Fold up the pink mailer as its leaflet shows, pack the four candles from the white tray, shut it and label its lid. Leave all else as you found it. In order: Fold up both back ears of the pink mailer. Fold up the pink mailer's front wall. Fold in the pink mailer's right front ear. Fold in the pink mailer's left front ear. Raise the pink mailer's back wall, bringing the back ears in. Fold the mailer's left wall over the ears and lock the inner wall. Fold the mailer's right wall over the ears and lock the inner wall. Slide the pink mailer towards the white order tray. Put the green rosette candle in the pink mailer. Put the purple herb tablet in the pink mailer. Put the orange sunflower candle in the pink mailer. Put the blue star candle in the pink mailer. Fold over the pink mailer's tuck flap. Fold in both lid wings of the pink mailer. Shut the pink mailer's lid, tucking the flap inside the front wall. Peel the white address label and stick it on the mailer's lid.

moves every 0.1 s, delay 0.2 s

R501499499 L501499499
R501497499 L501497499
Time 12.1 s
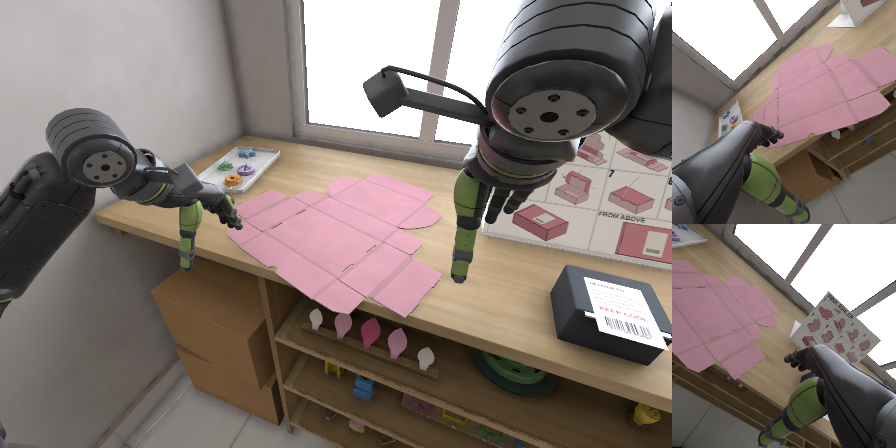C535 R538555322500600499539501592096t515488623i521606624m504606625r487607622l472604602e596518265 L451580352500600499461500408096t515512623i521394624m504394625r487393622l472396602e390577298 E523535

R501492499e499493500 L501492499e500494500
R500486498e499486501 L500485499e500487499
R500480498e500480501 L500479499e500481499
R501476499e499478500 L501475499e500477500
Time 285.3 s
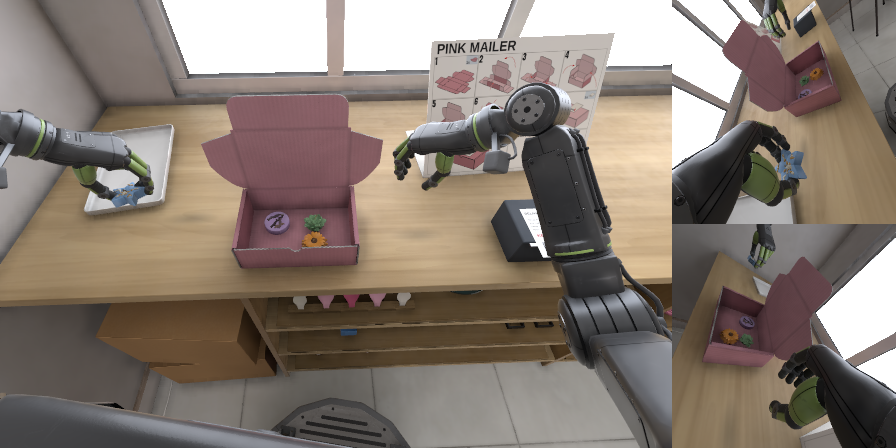C553 R538607357488599507413486548034t515523624i521572625m504571625r488571622l472574609e586598284 L413607348495600507409499459033t516478624i524422625m506438625r489456556l478458551e383588270 E508553

L562505489498511499500
L562504489498511499500t499489498i499504500m500507497
L562504489498511498500t499491498i500503500
L561504489498511498500t499489498i499504500
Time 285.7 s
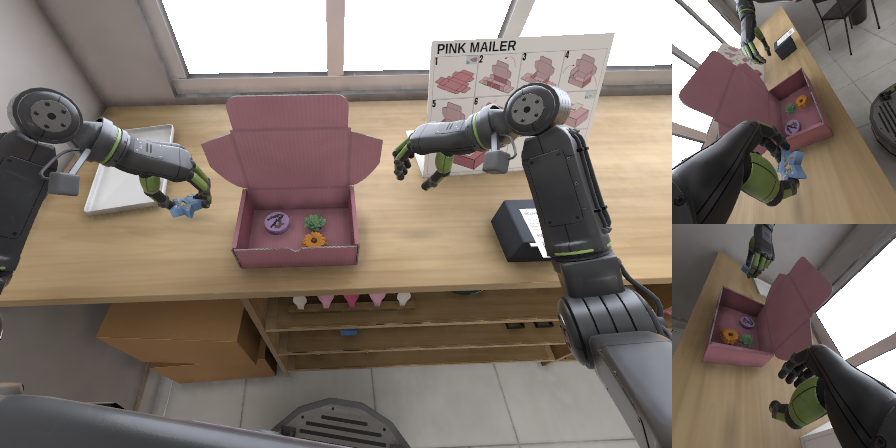C553 R538607357488599507413486548034t515523624i521572625m504571625r488571622l472574609e586598284 L440610343498600504403499475033t516478624i524422625m506438625r489456556l478458551e390594278 E508553

L561504489498510499500t499490498i499503500
L557504489498510499500t499489498i499504500
L535502493t499490498i500503499
L512499497t499489498i500504500
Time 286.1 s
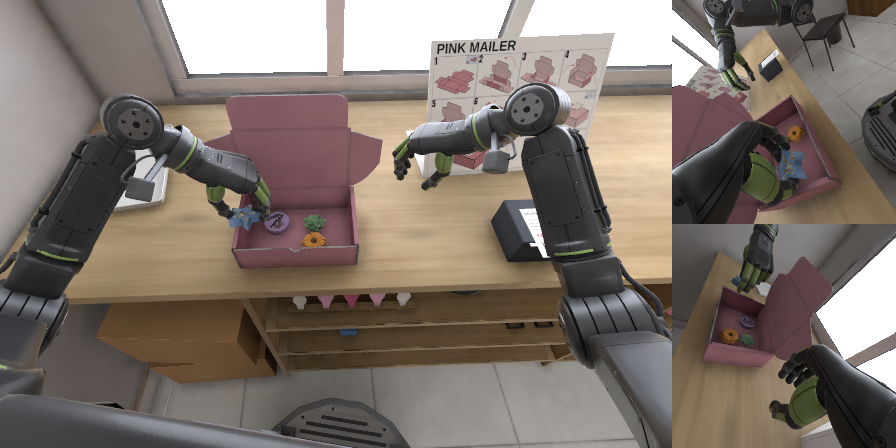C553 R538607357488599507413486548034t515523624i521572625m504571625r488571622l472574609e586598284 L466612339499600500400500491033t516478624i524422626m506438625r489456556l478458551e402599288 E508553

L500498499500500500500t499490498i499503499
L498499499t499491498i499503500m500506497
L499501499
L501512500503500499500
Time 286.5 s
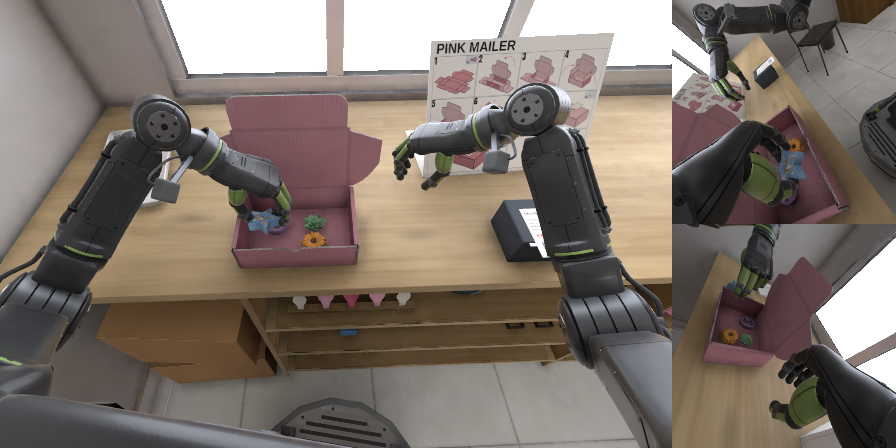C553 R538607357488599507413486548034t515523624i521572625m504571625r488571622l472574609e586599284 L469612338500600500400500493034t516478624i524422625m506438625r489456556l478458551e404599289 E508553

L502523502507501500500e501512486
L501528501507501501500
L501527500506500500500
L501526499505500500500
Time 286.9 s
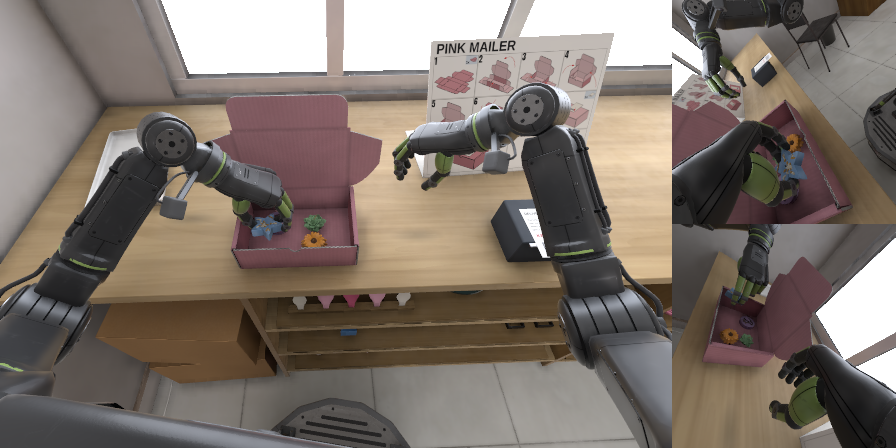C553 R538607357488599507413486548034t515523624i521572625m504571625r488571622l472574609e586599283 L469621339500600507400500494034t516479624i524422626m506438625r489456556l478458551e404603284 E508553

L501525499504500501500
L500522499503500501500
L500519499502500500500
L501516499
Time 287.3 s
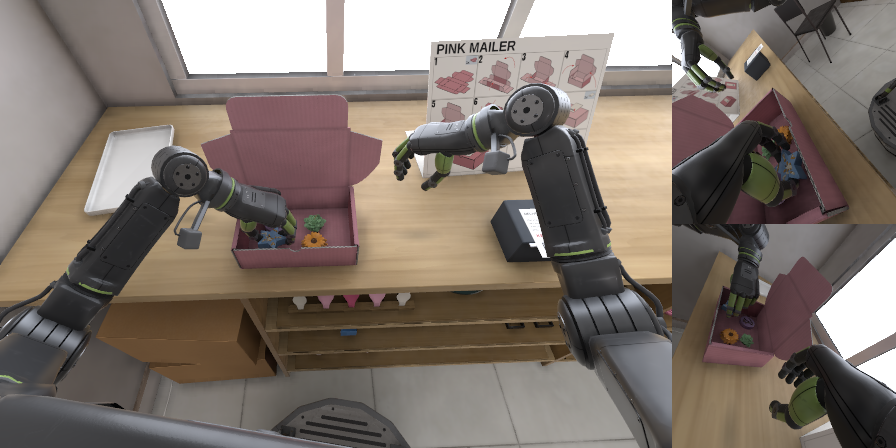C553 R538607357488599507413486548034t515523624i521572625m504571625r488571622l472574609e586599284 L470632339499599513400500493034t516479624i524422626m506438625r489456556l478458551e403607278 E508553

L501513499
L500507499
Lt499493499i499502500m500505499
Lt500497500i500501500m500501500
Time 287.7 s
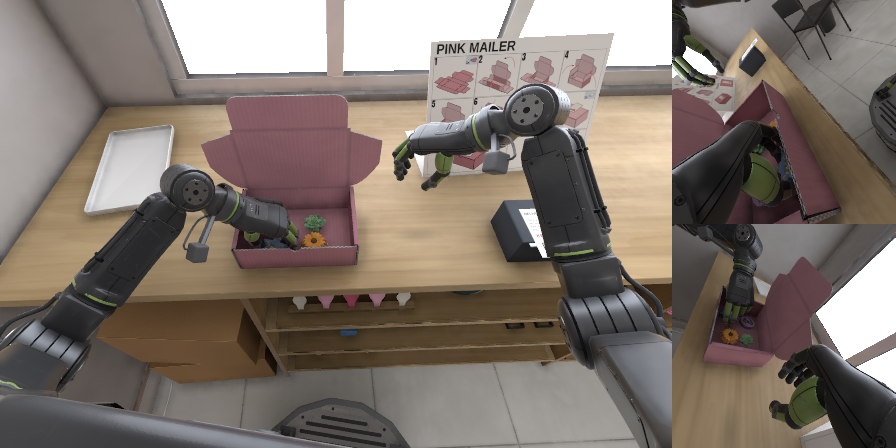C553 R538607357488599507413486548034t515523624i521572625m504571625r488571622l472574609e586599284 L470638339500599514400501493034t516479624i524423626m506438625r489456556l478458551e404608276 E508553

Lt500501500i500499500m500499500
Lt500503500i500496500m500497500
Lt500505500i500494500m500495500
Lt500511500i500488500m500480500r500502503l500501504
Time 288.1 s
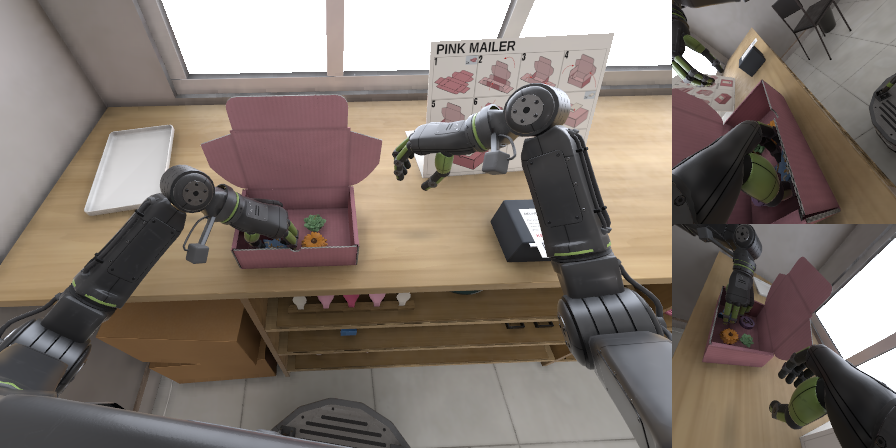C553 R538607357488599507413486548034t515523624i521572625m504571625r488571622l472574609e586599284 L470638339500599514400501493037t516481624i524422626m506436625r489456556l478458551e404608276 E508553

Lt500507500i500488500r500501503l500501503
Li500490499m500488500r500502506l501502505
Li500495499r500500504l500500503
Li500499499r500499503l500500503
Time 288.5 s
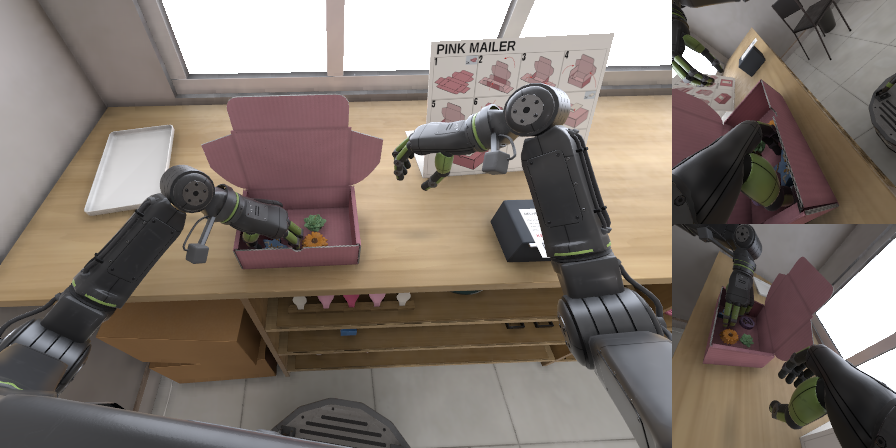C553 R538607357488599507413486548034t515523624i521572625m504571625r488571622l472574609e586599284 L469638339500599514400500493061t515489624i524409625m506418625r490458560l478460554e404608276 E508553

Li500506500r500500502l500500503
Li500510501r500500502l501500502
hold
Li500506500r500501501l501500501
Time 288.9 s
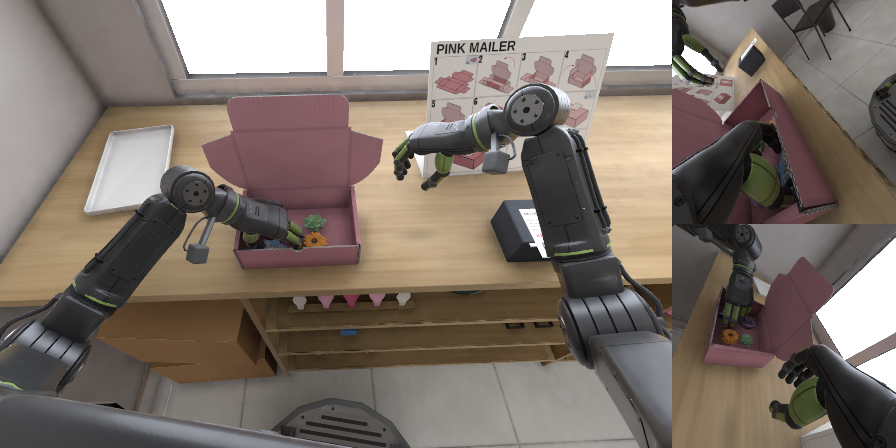C553 R538607357488599507413486548034t515523624i521572625m504571625r488571622l472574609e586599284 L470638339499599514400500493059t515489624i524413625m506417625r490458564l478460558e404608276 E508553

Li500504500
Lr500501501l500501501
L500497499
L500486499499500500500r500501501
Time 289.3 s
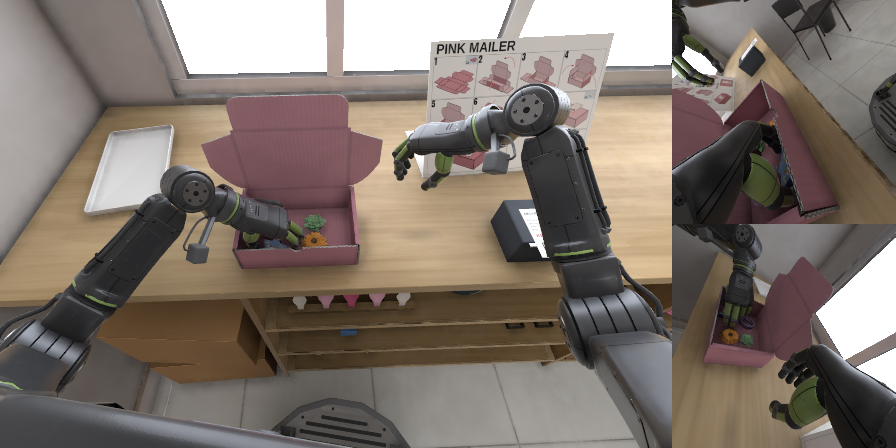C553 R538607357488599507413486548034t515523624i521572625m504571625r488571622l472574609e586599284 L470638339500599514400501493056t515489624i524418625m506417625r490459565l479460559e404608276 E508553

L501473500498500500500i500499500
L501465501496500500500
L500461501494500500500
L500457501493500499500
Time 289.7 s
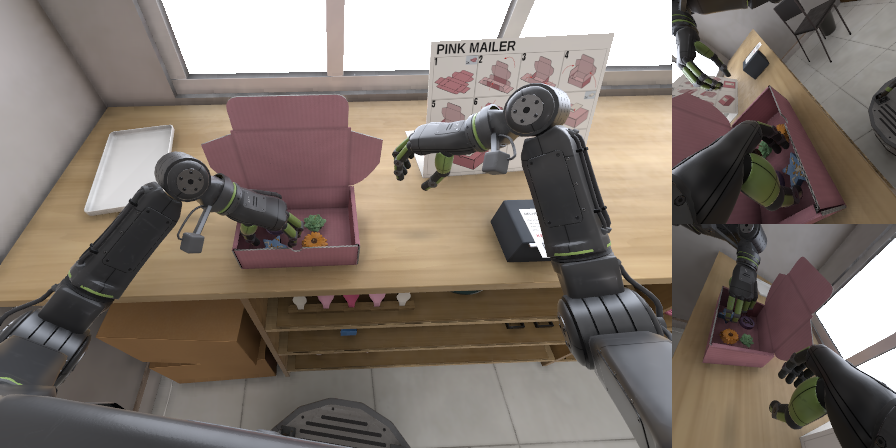C553 R538607357488599507413486548034t515523624i521572625m504571625r488571622l472574609e586599284 L470629340500599510400500493056t515489624i524418625m506417625r490460566l478461560e404605281 E508553

L500457500492500499500
L500473499494500500500
L500491499
hold
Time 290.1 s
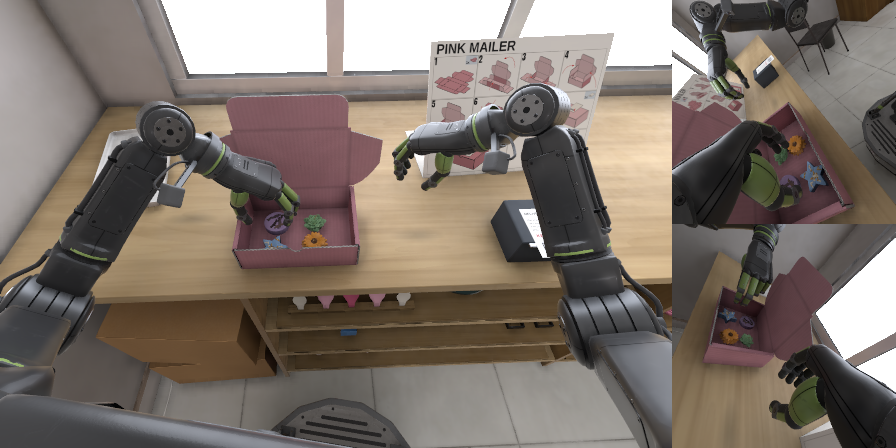C553 R538607357488599507413486548034t515523624i521572625m504571625r488571622l472574609e586599283 L469613340500600500400500493057t515489624i524418625m506417625r490460566l478461560e405599289 E508553

L501499499
hold
Rt500496501i500505502m500502501
Rt500486502i501516503m500511502r500487493l501494499
Rt500475501i502526501m501523502r501473477l504478490 L500499499
Rt501472498i503526497m502527500r502471457l507465469
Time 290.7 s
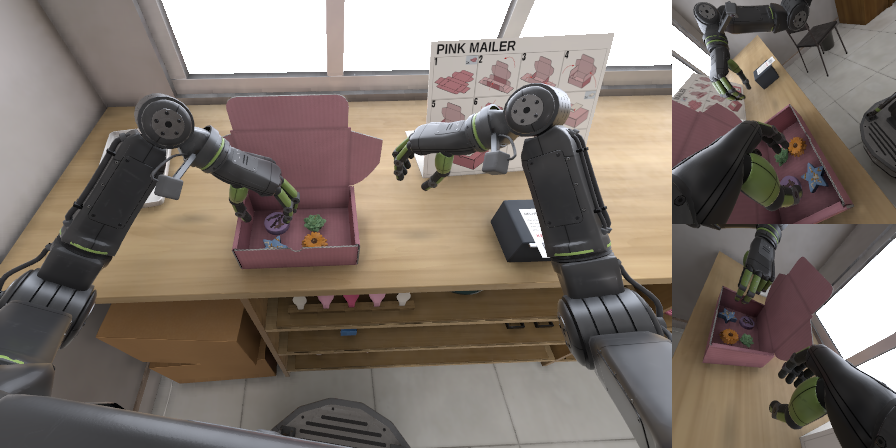C553 R538607357488599507413486548039t515520625i521575627m504573626r488571621l472574609e586599283 L469613340500600500400500493057t515489624i524418625m506417625r490460566l478461560e405599290 E508553

Rt501479497i502517496m502523498r502484454l505474459
Rr501495473l501489464
Rl500499481
Rr500500498
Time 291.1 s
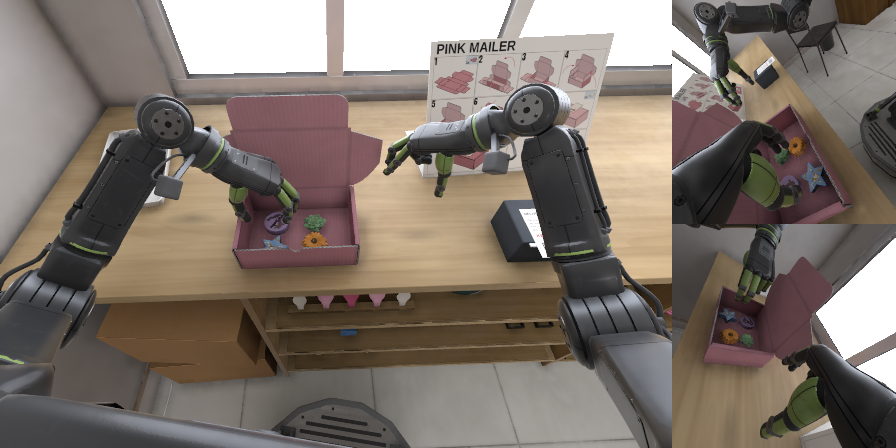C553 R538607357488599507413486548096t515490624i523601626m506603626r490539572l479538573e586599283 L469613340500600500400500493057t515489624i524418625m506417625r490460566l478461560e405599290 E508553

R500497500500502500500t500505501i500496500m500495500r500501497l501501497
R499487506502510501500t500516501i500490500m500489500
R497475512503518502500m500489500
R495469514504522502500t499512500i500495498m500489500
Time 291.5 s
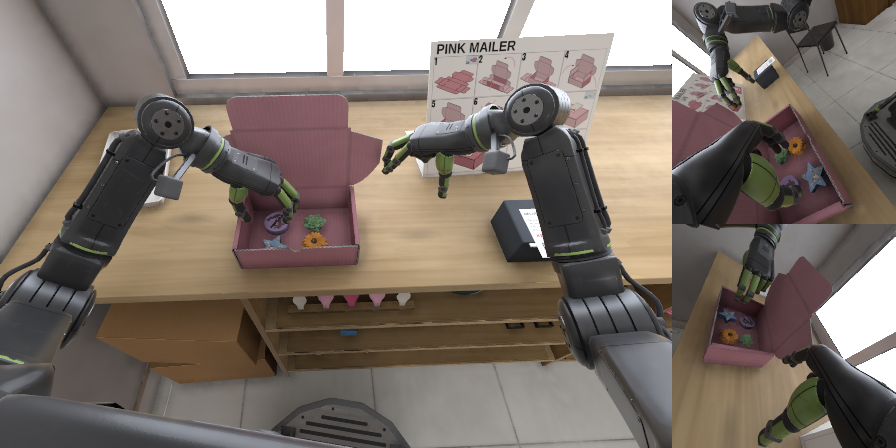C553 R538606358488599507415486551094t516491624i523598627m506603626r490540567l479539560e585598284 L469613340500600500400500493057t515489624i524418625m506417625r490460566l478461560e405599290 E508553

R495469514504522502500t499512500i500493499m500489500
R495470515504522502500t500514500i500489500m500488500
R495470515504523501500t500512500i500488500m500488500
R495469515504523501500t500503500i500489500m500489500
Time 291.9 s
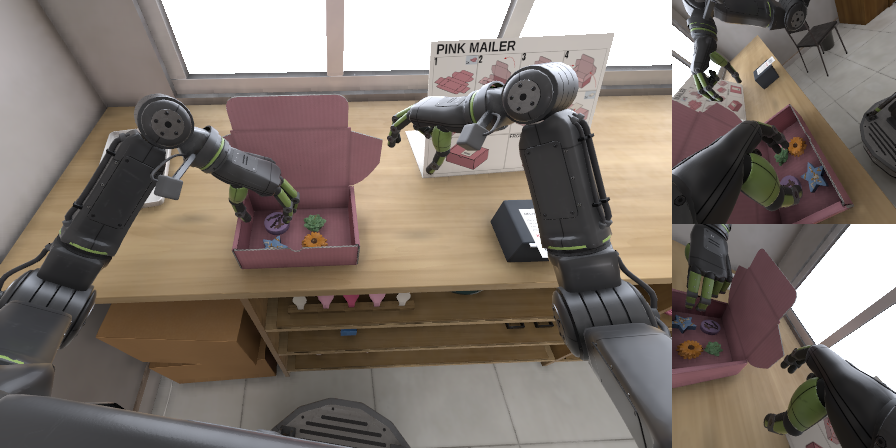C553 R536594365489598517436480574063t515510625i523588625m506587626r490540567l479539559e582596288 L469613340500600500400500493057t515489624i524418625m506417625r490460566l478461560e405599290 E508553

R494469515504522502500t500502500i500495500m500495500e495481515
R494469515504522502500t500499500i500499500e502474516
R496470515504523502500t500505499i500498499m500498499r500500498l500500499e501469517
R496470514504523502500t500502500i500498500m500498500r500500499l500499500e498466517
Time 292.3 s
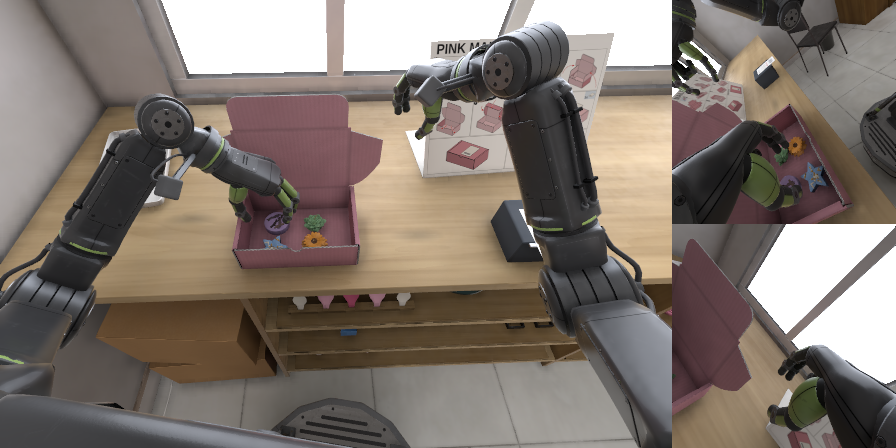C553 R533580372494597525465474590044t515517625i523576626m506576626r490540567l479539559e580587294 L469613340500600500400500493057t515489624i524418625m506417625r490460566l478461560e405599290 E508553

R495470514504522502500t500504500i500497500m500497500e493465517
R495469515504522502500t500499500i500501500m501500500r500500501l500500501e483467517
R495471514504521502500t500499500i501500500
R497482508503513501500t500499500m500501500
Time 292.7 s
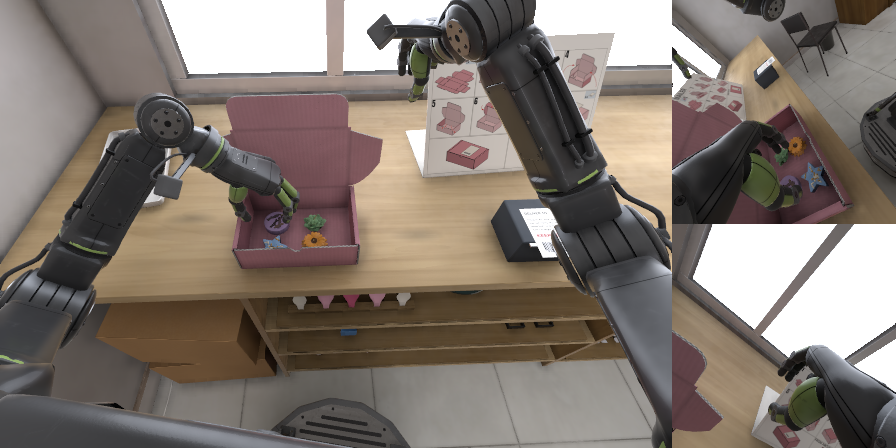C553 R531567380501595531498469595039t515520624i523574625m506574625r490540566l479539559e576572302 L469612340500600500400500493057t515489624i524418625m506417625r490460566l478461560e405599290 E508553

hold
hold
Ri499500500
hold
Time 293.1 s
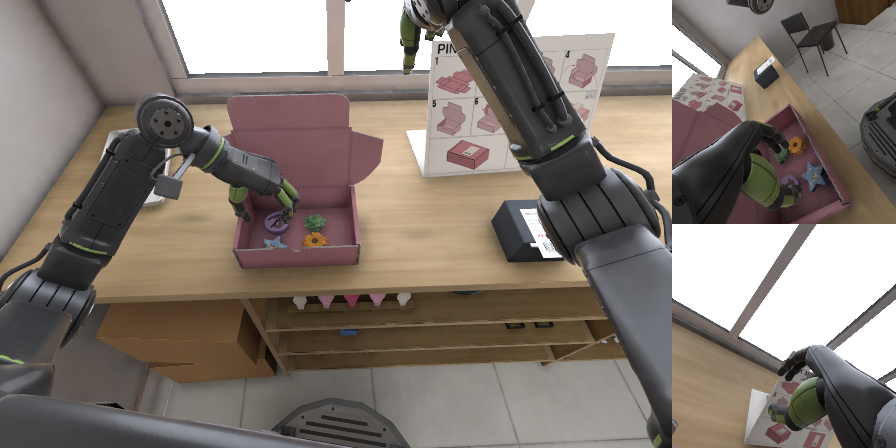C553 R530561383505594534514466593040t515519624i524574625m506575625r490540566l479539560e572568304 L470613340500600500400500493057t515489624i524418625m506417625r490460566l478461560e406599290 E508553

hold
hold
R500499499
hold
